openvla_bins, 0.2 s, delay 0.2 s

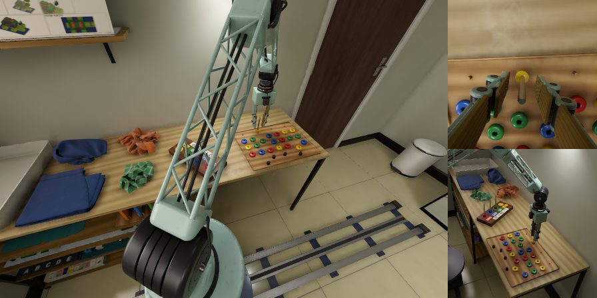R 237 -171 1112, 0 72 69, 99 -9 9, 46. Base. Head -108 44. Camera 727, 0 -72 -69

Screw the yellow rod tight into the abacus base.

128 136 135 128 128 128 67 128 128 128 128 128
